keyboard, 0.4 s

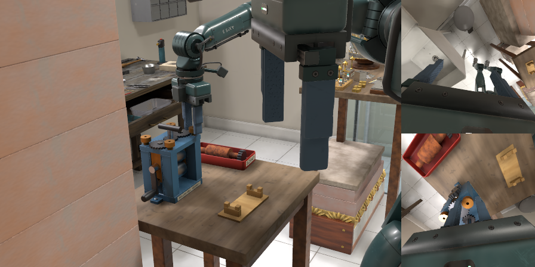R -37 398 1126, 0 100 0, 56 0 -83, 33. L 74 147 399, 0 100 0, -12 0 99, 110. Base. Camera 561, -2 35 94, 100 4 0

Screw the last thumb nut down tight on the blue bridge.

R> q47
